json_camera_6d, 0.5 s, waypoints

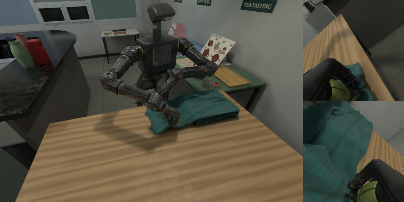R 121 125 823, 3 78 63, 98 -15 14, 2, tips 15 33 125, 23 49 125, 4 51 126, -13 47 122, -28 49 110. L 72 -12 995, 3 78 62, 96 -20 20, 1, tips 15 -39 124, 21 -55 125, 3 -54 126, -13 -49 122, -28 -50 109. Base. Camera 1488, -3 -78 -63
{"right": {"position": [0.121, 0.125, 0.823], "rotation": [-0.204, -0.608, 0.767, 0.978, -0.152, 0.139], "gripper": 0.002, "thumb": [0.015, 0.033, 0.125], "index": [0.023, 0.049, 0.125], "middle": [0.004, 0.051, 0.126], "ring": [-0.013, 0.047, 0.122], "little": [-0.028, 0.049, 0.110]}, "left": {"position": [0.072, -0.012, 0.995], "rotation": [-0.285, -0.589, 0.756, 0.958, -0.203, 0.204], "gripper": 0.001, "thumb": [0.015, -0.039, 0.124], "index": [0.021, -0.055, 0.125], "middle": [0.003, -0.054, 0.126], "ring": [-0.013, -0.049, 0.122], "little": [-0.028, -0.050, 0.109]}, "base": [0.000, 0.000, 0.000]}

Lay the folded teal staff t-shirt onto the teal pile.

{"right": {"position": [0.121, 0.121, 0.819], "rotation": [-0.204, -0.609, 0.767, 0.978, -0.152, 0.140], "gripper": 0.000, "thumb": [0.018, 0.063, 0.113], "index": [0.019, 0.033, 0.118], "middle": [0.004, 0.042, 0.121], "ring": [-0.012, 0.047, 0.122], "little": [-0.028, 0.049, 0.110]}, "left": {"position": [0.072, -0.016, 0.991], "rotation": [-0.285, -0.589, 0.756, 0.958, -0.202, 0.204], "gripper": 0.000, "thumb": [0.018, -0.063, 0.113], "index": [0.020, -0.044, 0.120], "middle": [0.005, -0.045, 0.122], "ring": [-0.013, -0.049, 0.121], "little": [-0.028, -0.050, 0.109]}, "base": [0.000, 0.000, 0.000]}
